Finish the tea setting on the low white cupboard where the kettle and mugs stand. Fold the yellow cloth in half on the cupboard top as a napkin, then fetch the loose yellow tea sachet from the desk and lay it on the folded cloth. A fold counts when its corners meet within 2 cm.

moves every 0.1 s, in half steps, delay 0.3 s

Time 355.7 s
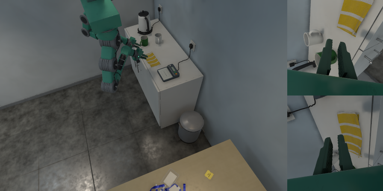C554 R482777558571565528439576477014e411741449 L465777600571565527440576477014e337737628

hold
B501498499
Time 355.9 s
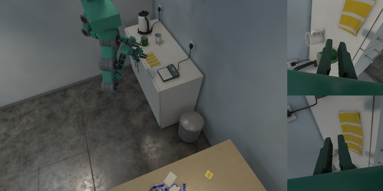C554 R481776558571565528440576477014e412740449 L465776600571565527439576477014e337737628

B504494496
B508487491
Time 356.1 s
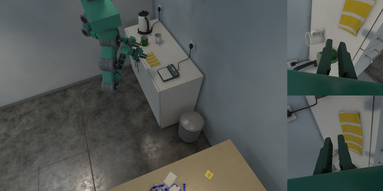C554 R481776558571565528440576477014e412740449 L465776600571565527439576477014e337737628

L504500497 B512480485
B516473480
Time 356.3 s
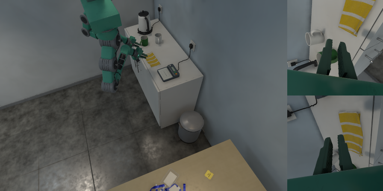C554 R482776558571565528439576477014e412740448 L465776599571565527439576477014e338737628

B519467476
B523461472
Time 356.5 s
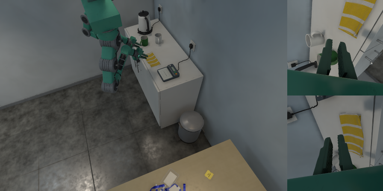C554 R484776555572565527439576478014e414740446 L468776597572565526439576478014e343737627

B526456468
B529451464
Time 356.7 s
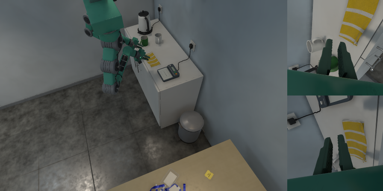C554 R490776548572565524439576480014e416740441 L475776590572565524438576480014e352737624

B531447461
B534442458
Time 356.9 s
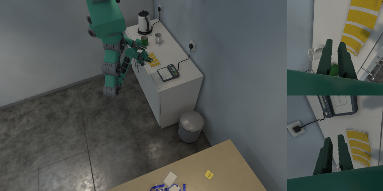C554 R497776538573565521438576483014e420740434 L485776581573565521438576483014e363737620

B535439456
B536437454
